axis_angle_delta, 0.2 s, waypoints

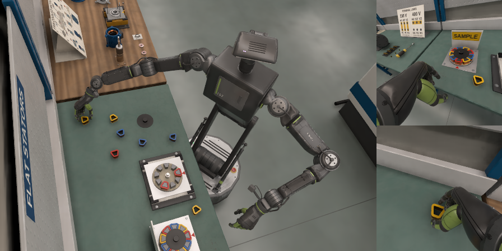R 484 -635 27, 28 38 -88, 80 -60 -1, 30, tips 15 16 124, 15 78 125, 6 44 74, -10 40 66, -21 39 60. L 496 329 143, 5 -42 -91, -99 -10 0, 29, tips 15 -16 125, 15 -77 125, 6 -43 74, -10 -40 66, -21 -39 60. Base. Camera 1048 243 1551, -50 -22 -84, -57 81 12

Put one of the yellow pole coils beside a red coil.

right position: 0.1 -0.1 -0.5; rotation: -0.71 -0.62 -0.33 0.1; gripper: 2.5; thumb: 0.0 0.6 0.0; index: 0.0 -0.6 0.0; middle: 0.0 0.0 0.0; ring: 0.0 0.0 0.0; little: 0.0 0.0 0.0
left position: 0.0 0.0 0.0; gripper: 2.9; thumb: 0.0 0.0 0.0; index: 0.0 0.0 0.0; middle: 0.0 0.0 0.0; ring: 0.0 0.0 0.0; little: 0.0 0.0 0.0
base: 0.0 0.0 0.0
